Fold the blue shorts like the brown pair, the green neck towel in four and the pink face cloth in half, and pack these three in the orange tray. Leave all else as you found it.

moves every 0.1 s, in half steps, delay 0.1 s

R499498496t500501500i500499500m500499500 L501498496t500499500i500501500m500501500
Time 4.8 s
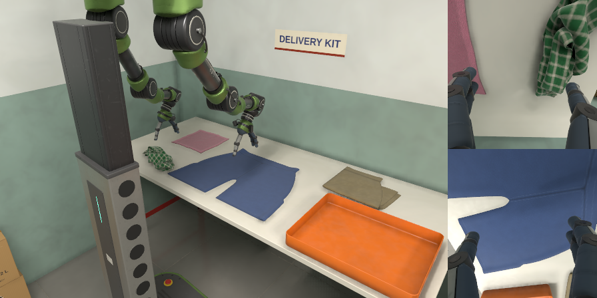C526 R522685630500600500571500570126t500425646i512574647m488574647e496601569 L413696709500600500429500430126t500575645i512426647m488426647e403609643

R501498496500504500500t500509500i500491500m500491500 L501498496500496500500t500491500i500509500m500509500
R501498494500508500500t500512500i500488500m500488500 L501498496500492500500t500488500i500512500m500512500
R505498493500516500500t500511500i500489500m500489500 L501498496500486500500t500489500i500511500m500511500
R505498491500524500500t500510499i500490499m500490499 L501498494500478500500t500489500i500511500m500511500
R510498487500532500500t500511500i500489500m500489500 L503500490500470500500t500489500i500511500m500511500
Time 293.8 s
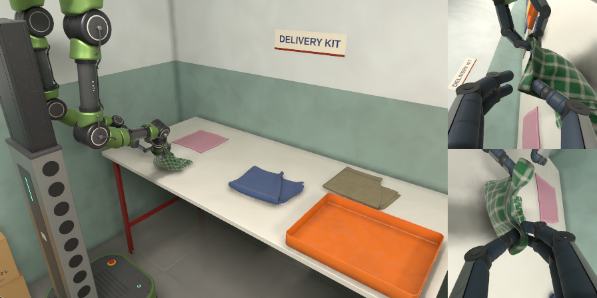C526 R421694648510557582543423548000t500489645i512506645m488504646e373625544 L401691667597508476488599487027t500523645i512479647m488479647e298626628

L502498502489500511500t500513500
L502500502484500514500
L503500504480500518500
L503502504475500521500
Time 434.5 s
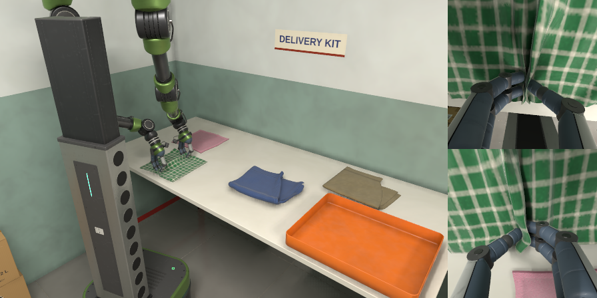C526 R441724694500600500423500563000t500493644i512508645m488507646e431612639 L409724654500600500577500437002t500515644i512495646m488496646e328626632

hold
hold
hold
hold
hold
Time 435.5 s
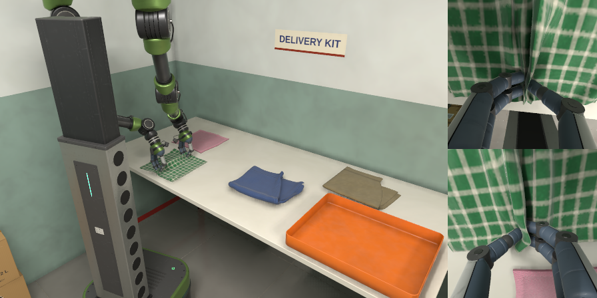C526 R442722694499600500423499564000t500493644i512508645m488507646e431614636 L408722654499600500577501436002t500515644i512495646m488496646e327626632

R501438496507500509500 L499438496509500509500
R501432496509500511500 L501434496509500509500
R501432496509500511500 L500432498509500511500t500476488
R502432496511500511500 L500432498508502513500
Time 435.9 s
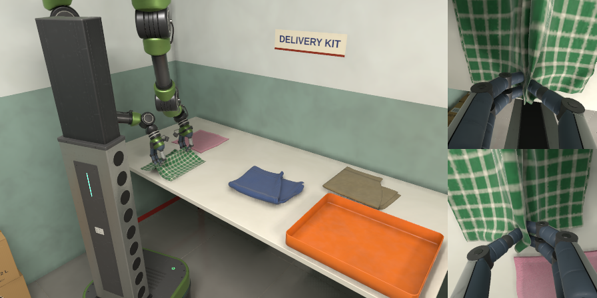C526 R442712694494600504423493564000t500493644i512508645m488507646e432620624 L408713654494600505577508436002t500515644i512495646m488497646e323626631

R504432497511502511500 L500432500510502513500
R504432497510504513500 L498434500512504514500
R507434495512508514500 L498434502512506514500i500519490
R509434493512510514500 L496434503512510514500
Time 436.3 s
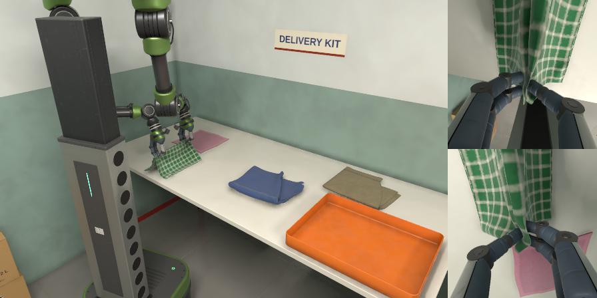C526 R442701694487599511425483564000t500493644i512508645m488507646e434623615 L408701654487599511575517436002t500514644i512494646m488496646e322626631

R511436489514514514500 L495436507514514516500
R516444488514518516500 L492444513516520516500
R518456484514524514500 L490454517516524516500
R520468482513528512500 L485466520514528514500
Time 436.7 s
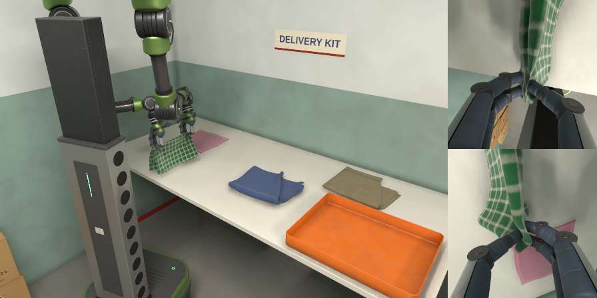C526 R444690693480596520432472567000t500494643i512508645m488508646e435624608 L407691656480596520568528433002t500514644i512494646m488496646e324626632

R519476480513532510500 L483476522511532509500
R517482480511534507500 L481484526509534507500
R515486478509534507500 L480488528509534507500
R513490477509534505500t500522487 L482490530509534507500
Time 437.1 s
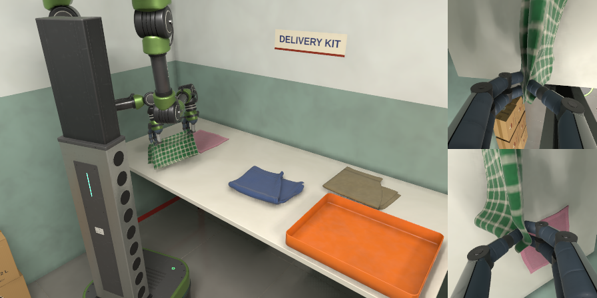C526 R447685690478593531447463576000t500494643i512508645m488507646e435625601 L405686660479593530554537424002t500514644i512494646m488496646e324626632

R513492477509534505500 L484490530509534505500
R511494477508534503500 L486492532510534503500
R511494477508534503500 L486494532510534503500
R509494475508534503500 L488496533510534503500
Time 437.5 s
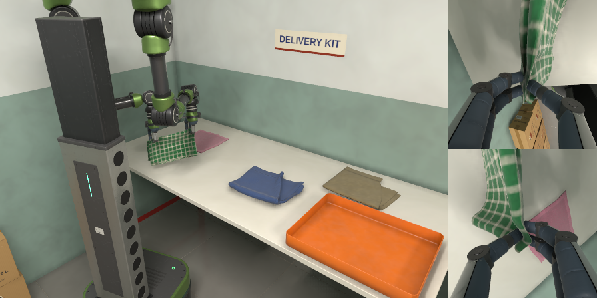C526 R450684687483590539464457583000t500494643i512508645m488507646e434626595 L402684666483590539536543417002t500514644i512495646m488496646e323626631

R507496475510534503500 L489498535510534503500
R505498476510534501500 L491498537510534503500
R503500476508534501500 L493500537508536503500
R503500476508534501500 L495500538508536501500
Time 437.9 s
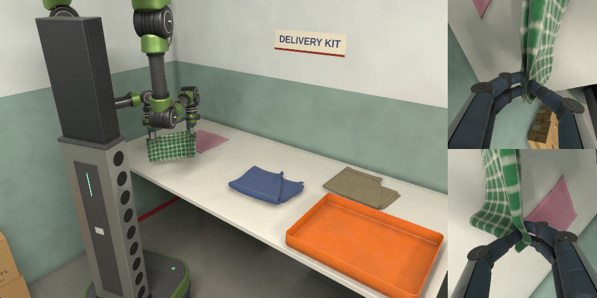C526 R451683683490588547482452586000t500494643i512508645m488507646e433626588 L401684672490588547519548414002t500514644i512495646m488496646e322626630

R503500478508536501500 L495500540508536501500
R501500478508536501500 L497500540510534501500
R499498478508536499500 L499498540510534501500
R497498479508534499500 L501500540508534499500
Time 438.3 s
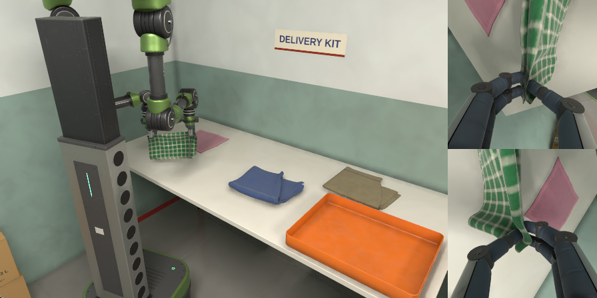C526 R452683680500586552500448586000t500494643i512508645m488507646e431626582 L400684679500586552500552414001t500514644i512495646m488496646e322626630

R497498479508534499500 L503500541508534499500
R494500481506534499500 L505500543506534499500
R494500481506534499500 L507498543506534499500
R492500485506532499500 L509498539506532499500
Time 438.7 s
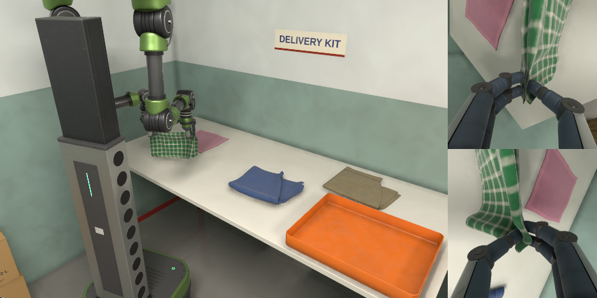C526 R452683676511583554517445581000t500494643i512508645m488507646e430625576 L401684687511583555483556419001t500514644i512495646m488496646e322626629

R494500487506528499500 L508498533506528499500
R493498489504520499500 L507500525504522499500
R495500491502516498500 L503498521504516499500
L503498510
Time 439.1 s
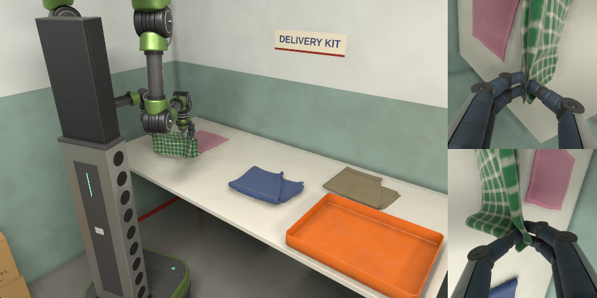C526 R451683674521581554530442576000t500494643i512508645m488507646e430624572 L403684693521581554470558424001t500514644i512495646m488496646e324626629

hold
L500500500500502500500
hold
hold
